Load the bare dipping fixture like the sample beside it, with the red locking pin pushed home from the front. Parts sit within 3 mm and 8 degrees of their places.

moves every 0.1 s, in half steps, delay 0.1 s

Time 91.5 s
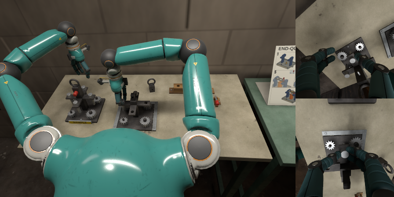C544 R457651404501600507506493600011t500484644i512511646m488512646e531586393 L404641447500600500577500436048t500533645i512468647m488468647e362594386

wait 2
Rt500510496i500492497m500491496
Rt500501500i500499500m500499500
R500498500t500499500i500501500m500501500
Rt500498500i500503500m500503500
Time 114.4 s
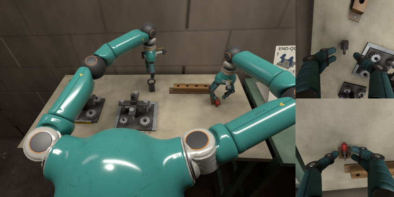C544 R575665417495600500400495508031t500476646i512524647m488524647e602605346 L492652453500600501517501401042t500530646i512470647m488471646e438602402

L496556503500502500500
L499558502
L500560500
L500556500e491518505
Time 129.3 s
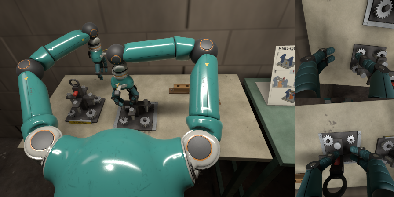C544 R465643393500600499400500508025t500479645i512521647m488520646e540586392 L427646452500600500497500400050t500534645i512467647m488467647e377599398

R503492472t500479500i500517500m500517500
R514472467t500474499i500521499m500521500
R534452472t500484500i500516500e531470478
R561446485t500494500
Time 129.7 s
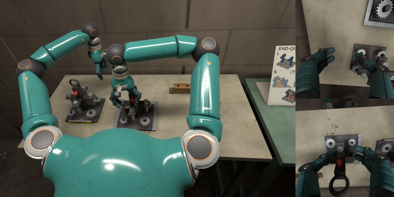C544 R467639388500600500400500508062t500458645i512537647m488537647e541584391 L427646452500600500497500400050t500534645i512467647m488467647e377599398

R581450498i500504500m500504500
R593460506
R599462507t500501500
R601464508e586504453
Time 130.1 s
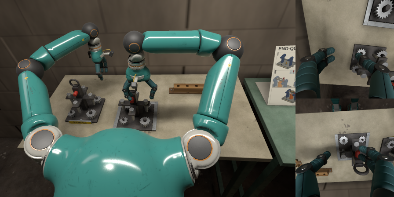C544 R485629388499600500400499508070t500455645i512543647m488542647e557581384 L427646452500600500497500400050t500534645i512467647m488467647e377599398

R601464508e579504448
R598466506499500497500e570508450
R590470507e562510451
R569476505
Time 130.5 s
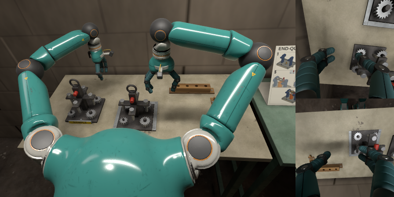C544 R506621389500600500400500508070t500456645i512543647m488543647e575583373 L427646452500600500497500400050t500534645i512467647m488467647e377599398

R547482503
R523490503
hold
hold
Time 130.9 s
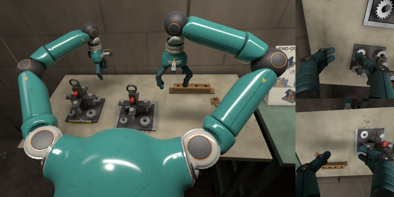C544 R515618390500600500400500508070t500456645i512543647m488543647e582584367 L427646452500600500497500400050t500534645i512467647m488467647e377599398

hold
hold
hold
hold
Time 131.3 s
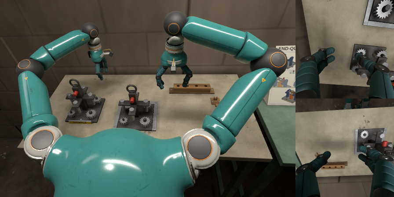C544 R515618390500600500400500508070t500456645i512543647m488543647e582584367 L427646452500600500497500400050t500534645i512467647m488467647e377599398

hold
hold
hold
hold
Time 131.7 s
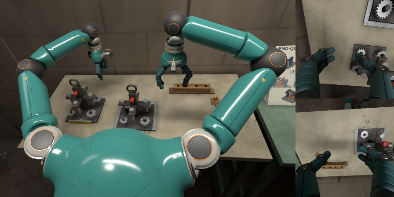C544 R515618390500600500400500508070t500456645i512543647m488543647e582584367 L427646452500600500497500400050t500534645i512467647m488467647e377599398

done
